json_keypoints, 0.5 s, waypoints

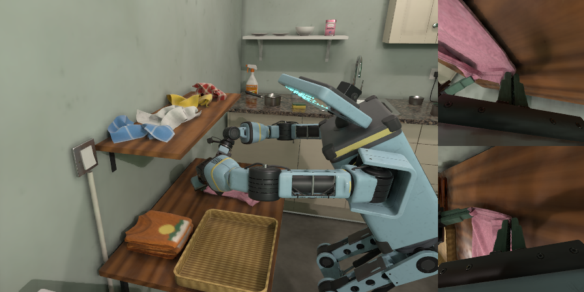R 689 -107 835, 29 60 -75, 30 -80 -53, 5. L 693 50 830, 30 -59 -75, 74 64 -21, 2. Base. Camera 321 1162 1491, 24 -90 -37, -97 -26 -1
{"right": {"points": [654.9, -179.5, 924.9, 685.8, -97.6, 841.9, 693.1, -117.3, 828.9]}, "left": {"points": [656.7, 121.0, 919.9, 701.3, 56.9, 828.2, 685.0, 42.7, 832.8]}, "base": [0.0, 0.0, 0.000]}

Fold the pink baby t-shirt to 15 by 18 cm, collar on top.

{"right": {"points": [657.4, -177.9, 923.2, 689.6, -98.7, 838.3, 695.8, -116.4, 827.0]}, "left": {"points": [660.0, 119.9, 917.6, 703.4, 56.7, 824.7, 688.8, 43.6, 828.9]}}
